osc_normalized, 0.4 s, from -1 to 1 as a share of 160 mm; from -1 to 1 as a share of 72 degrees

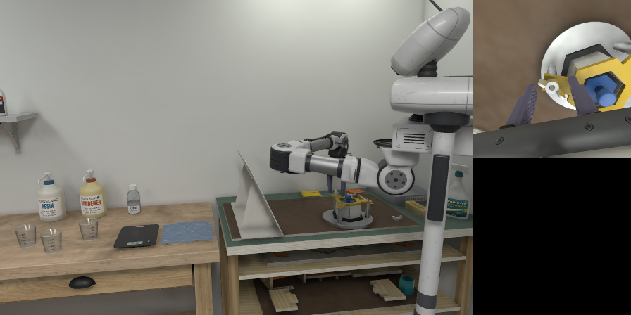R 502 -303 938, 0 1 -100, -97 24 0, 48. Base. Camera 89 1214 1416, 50 -84 -21, -86 -51 -3

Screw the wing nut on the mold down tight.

[0.000, 0.000, 0.000, 0.000, 0.000, 0.000, 0.78, 0.000, 0.000, 0.000]
